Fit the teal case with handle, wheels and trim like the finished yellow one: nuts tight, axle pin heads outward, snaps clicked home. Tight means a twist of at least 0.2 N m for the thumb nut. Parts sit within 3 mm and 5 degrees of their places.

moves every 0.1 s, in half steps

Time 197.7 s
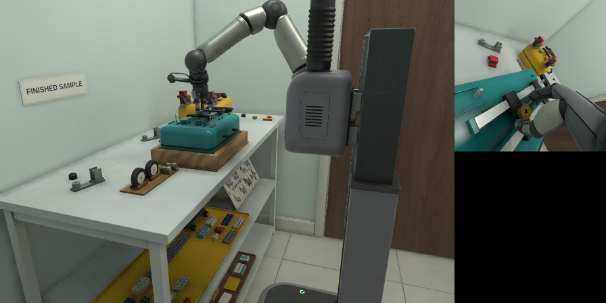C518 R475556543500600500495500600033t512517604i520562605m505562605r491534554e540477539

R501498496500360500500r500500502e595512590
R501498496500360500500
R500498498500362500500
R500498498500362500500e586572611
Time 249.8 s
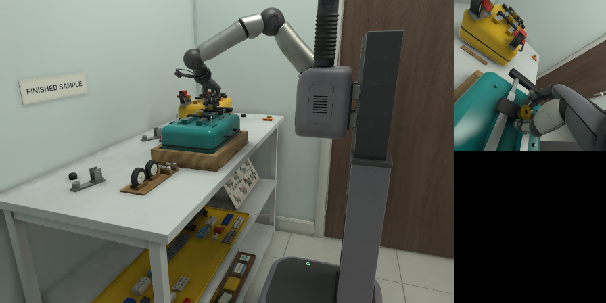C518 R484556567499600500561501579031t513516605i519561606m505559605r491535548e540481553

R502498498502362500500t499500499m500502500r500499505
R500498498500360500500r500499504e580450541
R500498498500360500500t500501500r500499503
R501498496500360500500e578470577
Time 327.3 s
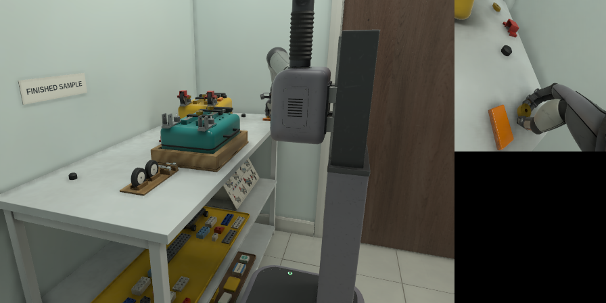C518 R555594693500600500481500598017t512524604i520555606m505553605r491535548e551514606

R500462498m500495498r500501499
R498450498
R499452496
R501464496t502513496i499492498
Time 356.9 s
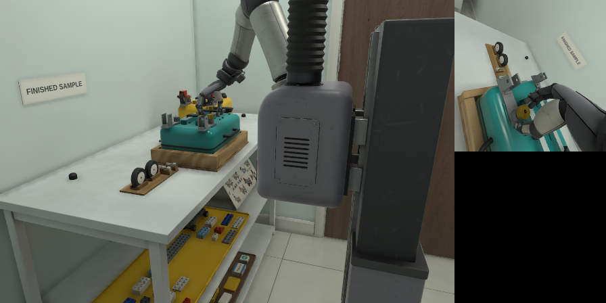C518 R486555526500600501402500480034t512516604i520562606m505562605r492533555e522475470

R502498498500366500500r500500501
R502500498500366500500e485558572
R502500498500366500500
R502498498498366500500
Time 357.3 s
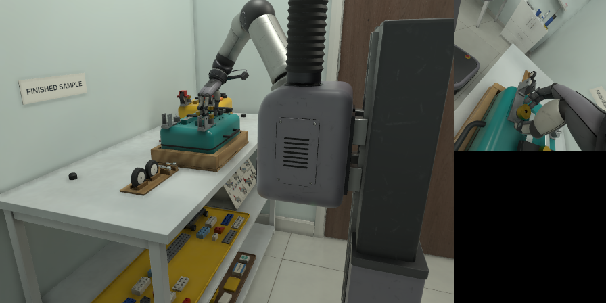C518 R486555526500600501444501417034t512516604i520562606m505562605r492533555e521484482

R503498496498366500500t500505500i500494500m500495500e478554545
R503498496498368498500e494546542
R502498498500390500500t500505500i500493500m500495500e504534533
R502496500502432500500t500504500i500495499m500495500
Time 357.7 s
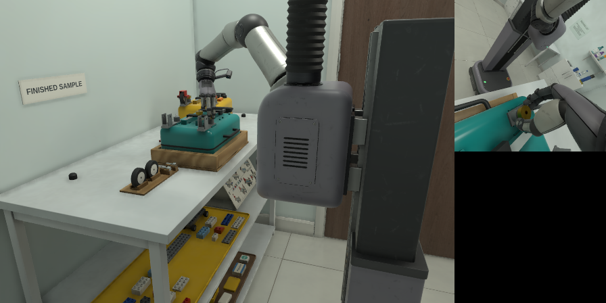C518 R486555525500600500516500401024t512520604i520556606m505557605r492533555e519492489

Rt501503499i500497499m500499499
Rt501515496i499491497m500493497r500501498
R500498500500498500500t503527490i498485495m500487494r500500497
Rt504533485i498482493m499484493
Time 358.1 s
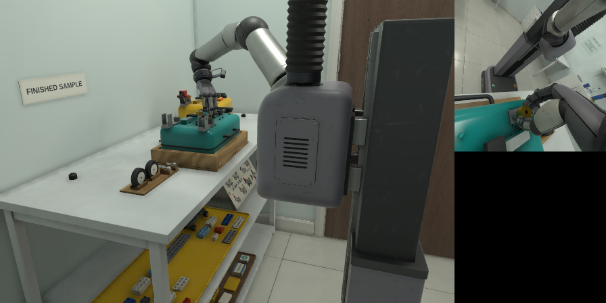C518 R486555526500600500529500404018t513524604i520554605m505555605r492534554e519493490

Rr500500498
Ri497482493m499483492r500500498
Ri496484494r500500498
Rt504528487i495486494m501485493r500500498
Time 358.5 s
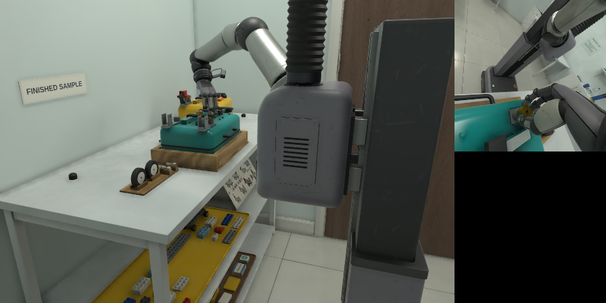C518 R487555526500600500529500404015t513525604i522551605m503554604r492534551e519493490

Rt502521492i496490496m503489496r500500498
Rt501513496i498493498m503493498r500501498
Rt501512497i499493498m502493498r500501498
Rt500511497i498493498m501494498r500501498
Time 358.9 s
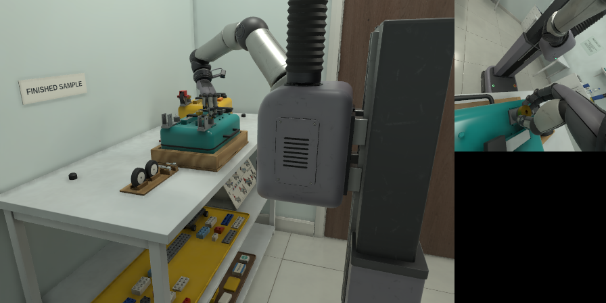C518 R486555526500600500529500404017t513524604i521553605m505555605r492535549e519493490

R500498498500508500500t499509498i498495499
R500498498500544500500t499509498r500501499
R500498498500584500500t500512497i499494498m500492497
R500498498500616500500t501513496i498493498
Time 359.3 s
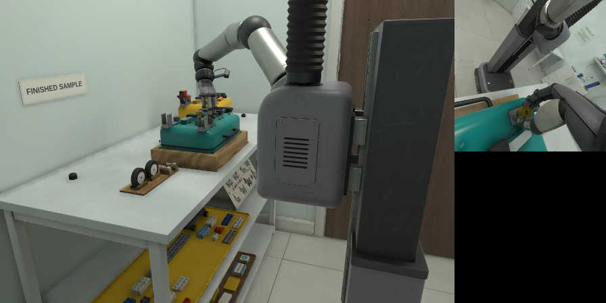C518 R486555526500600500509500400018t512523604i520552605m505556605r492536547e522492491

R500498498500630500500t502512497i498494498
R500498498500634500500e559446468
R498498500498636500500t502515495i498492497m500490496e545440451
R498498500498636500500t502517494i498491497m500489496e505436426
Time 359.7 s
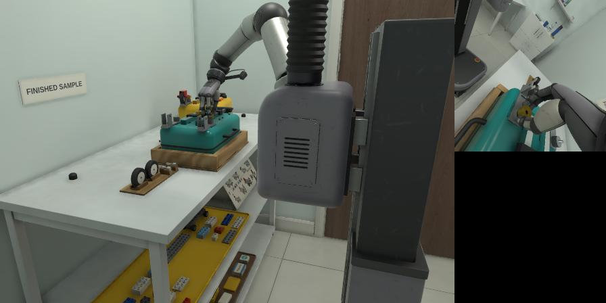C518 R486555525500600500439500421018t512524604i520553605m505555605r492536547e531483486

R500498500500636500500t502519493i498490496m500489495e464440404
R500498502500636500500t502521492i498489496m500488495e437448389
R500498502502636500500t502522492i498488496m500487495e431460386
R502498502502636500500t503524490m500487494
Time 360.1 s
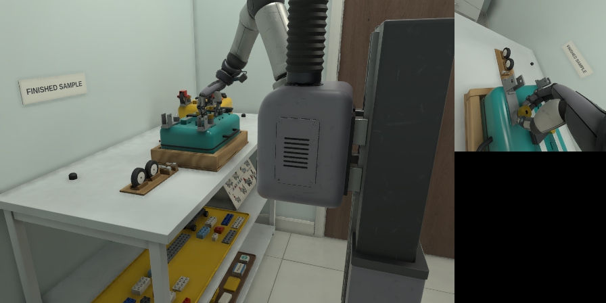C518 R486555525500600500401500487017t513524604i520552605m505555605r492536547e524474470

R502498502502634500500t502518494i498491497m500490496e441482390
R502498502500634500500t500506499i499497499m500497499
R502498500500628500500t500499500i500501500m500501500e419516388
R500498498500592500500t500498500i500502500m500502500
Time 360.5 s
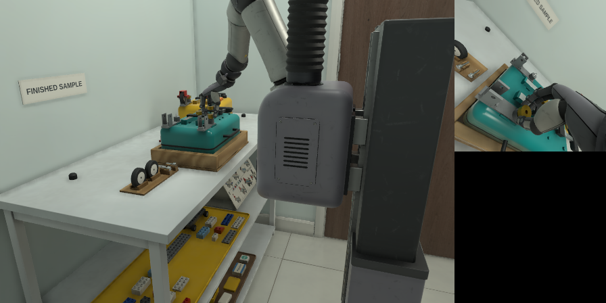C518 R486555525500600500420500560019t512523604i521553605m505556605r492536547e513473451

R498498498502544500500t500497500i499503500m500503500
R498498498500476500500t500496500i499504500m500504500
R500498498500420500500t500494500i499508500m500505500r500499504e554484571
R500498500500384500500t500496500i500506500
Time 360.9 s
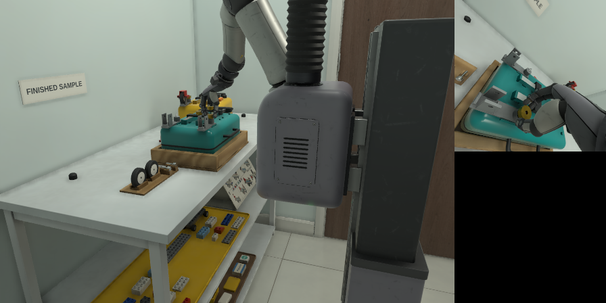C518 R486555525501600500421501562028t512519604i520559605m505561605r492535548e513473450

R500498500502370502500r500499505e564502609
R500498498502366502500r500499505
R501498496500364502500
R501500496500364500500e519540597
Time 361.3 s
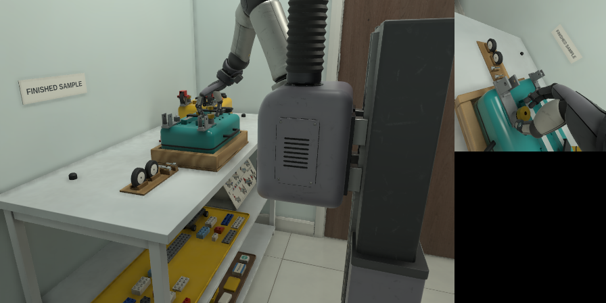C518 R486555525500600500400500490033t512517604i520562605m505563605r492534554e522474468

R502500498500366500500r500500501
R502500498500366500500e488556577
R502498498500366500500
R502498498500366500500
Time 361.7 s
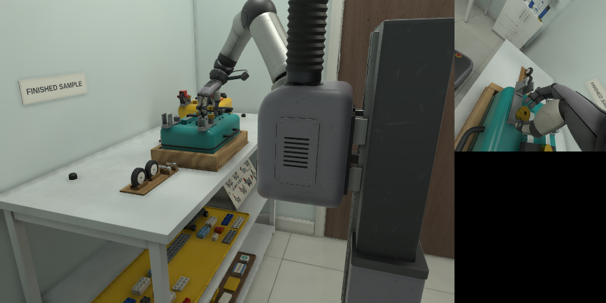C518 R486555525500600501429500429033t512517604i520562605m505563605r492534555e522483481

R502498498500368500500t500504500i500495500m500495500
R502498498500368500500e477550538
R500498498500374500500t500504500i500494500m500495500e492542535
R500498498500410500500t500499500i500494500m500494500
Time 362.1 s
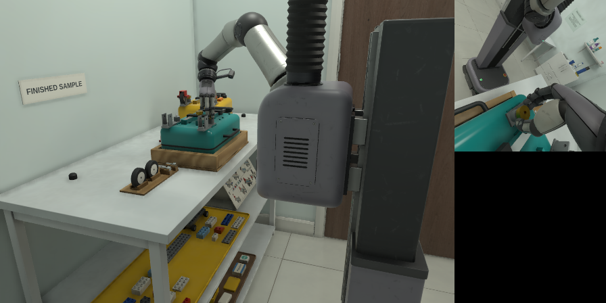C518 R486555525500600500508500400026t512519604i520557605m505558605r492534555e518491488

R500498500500450500500t500503499i499498499m500498499
Rt501515496i499493498m500493497r500500499
Rt503527491i498488496m500489495r500500497
Rt502521494i498489497m500492497
